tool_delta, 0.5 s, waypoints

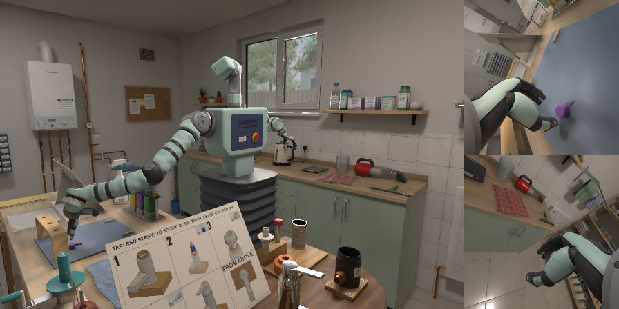R 379 280 1817, 0 100 0, 100 0 -1, 40, tips 12 13 104, 18 66 105, 3 66 105. L -649 501 1035, -21 97 -11, 50 1 -87, 39, tips 13 -14 105, 18 -65 105, 3 -65 105. Base. Camera 571, 0 17 99, 100 1 0

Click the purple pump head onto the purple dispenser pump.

R500500500500500500501t500500500i500500500m500500500 L509500546499499498500t500500500i500499500m500500500
